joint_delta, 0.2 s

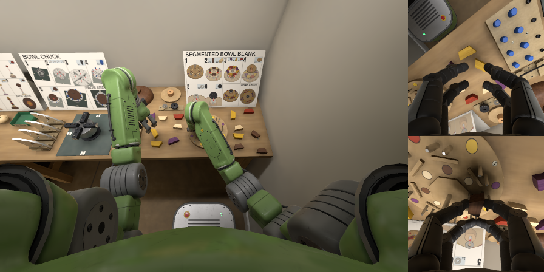R joints -32 -5 46 75 132 114 70, 530 35 62, 40 5 -92, -20 98 -3, 19, tips 18 -17 147, 18 18 146, -18 6 142, -18 -6 142. L joints 10 -19 90 46 114 155 -20, 482 266 135, 0 0 -100, 56 83 0, 26, tips 18 21 147, 18 -21 146, -18 -21 147, -18 21 146. Torso joints 683. Base. Head 0 60. Camera 99 1 712, 49 0 -87, 0 -100 0

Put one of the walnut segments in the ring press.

R503499494501506490503486t500513494i500482493m500494498r500505497 L500500500500500500500499t500500499i500500500m500499500r500500500 B500500500
